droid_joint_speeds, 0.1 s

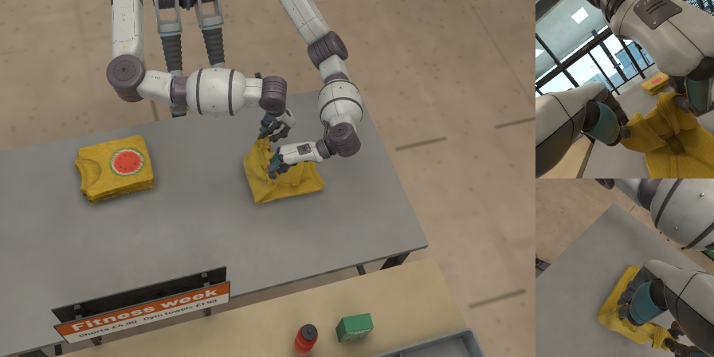R joints 103 15 -79 87 82 -87 -21, 692 103 167, 0 -45 -90, -1 90 -45, 0, tips 20 47 153, 30 63 155, 6 65 152. L joints 78 26 -34 66 103 -82 -69, 835 94 165, 0 -44 -90, 0 90 -44, 0, tips 20 -48 153, 27 -69 155, 6 -66 155. Torso joints 461. Base. Camera 1715 -312 1795, -46 20 -87, 27 96 7

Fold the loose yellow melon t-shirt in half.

[0.00, -0.15, -0.12, -0.18, -0.03, 0.02, 0.00, 1.00, 0.000, 0.000, 0.000, 0.000, 0.000, 0.000, 0.000, 0.000, 0.000, -0.08, 0.01, 0.09, -0.15, 0.11, -0.04, -0.23, 1.00, 0.000, 0.000, 0.000, 0.000, 0.000, 0.000, 0.000, 0.000, 0.000, -0.002, 0.000, 0.000, 0.00]
